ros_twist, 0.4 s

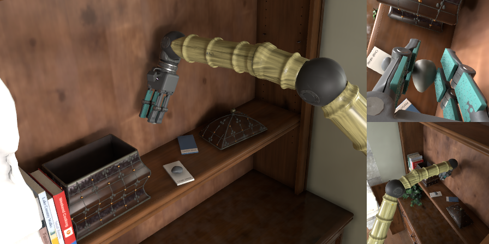R 875 -545 1496, 36 30 -88, 69 -72 3, 33. Camera 680 649 2121, 7 -87 -48, -100 -5 -6

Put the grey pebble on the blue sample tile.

twist: {linear: {x: -0.109, y: -0.153, z: -0.143}, angular: {x: 0.00, y: 0.02, z: 0.00}}
gripper: {position: 0.023}
